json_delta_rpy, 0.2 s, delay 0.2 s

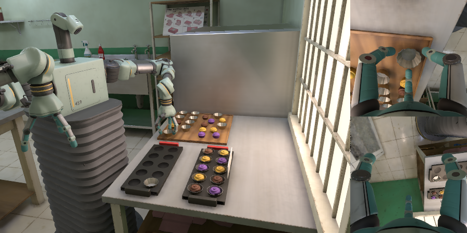R 331 -320 279, 0 0 -100, 37 93 0, 142, tips 0 -82 147, 71 41 147, -71 41 147. L 299 343 39, 0 0 -100, -62 -78 0, 65, tips 0 41 147, 35 -20 147, -35 -20 147. Base. Camera 1075 -744 623, -52 78 -35, 84 54 -5

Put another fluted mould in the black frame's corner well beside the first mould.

{"left": {"grip": 0.39, "thumb": {"thumb_x": 0.0, "thumb_y": -5.2, "thumb_z": 0.0}, "index": {"index_x": -3.4, "index_y": 1.7, "index_z": 0.0}, "middle": {"middle_x": 5.3, "middle_y": 2.1, "middle_z": 0.0}}}
